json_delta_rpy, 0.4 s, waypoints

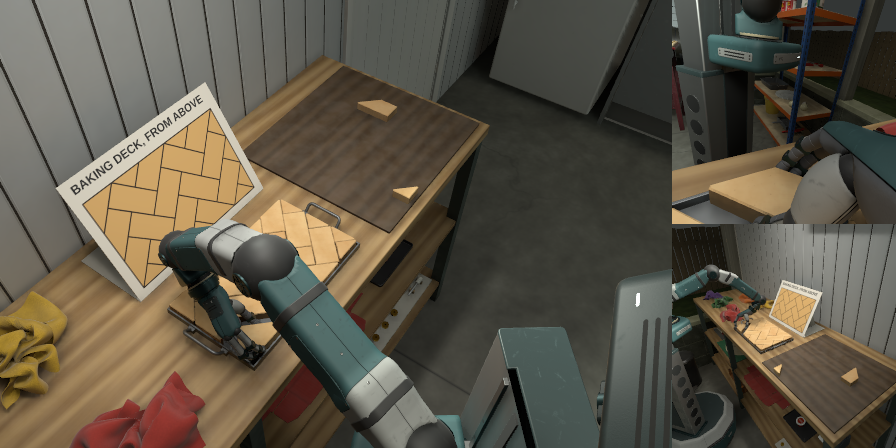R 318 -334 26, -57 -2 -82, -12 99 6, 48, tips 15 15 124, 21 78 125, 4 78 125. Base. Camera 209 302 1114, -5 -65 -76, -100 4 3

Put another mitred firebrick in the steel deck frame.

{"arm": {"position": {"x": 0.0, "y": 0.0, "z": -2.6}, "grip": 0.60, "thumb": {"thumb_x": -0.1, "thumb_y": -5.4, "thumb_z": 0.1}, "index": {"index_x": 0.1, "index_y": 5.4, "index_z": 0.0}, "middle": {"middle_x": 0.1, "middle_y": 5.0, "middle_z": -0.1}}}
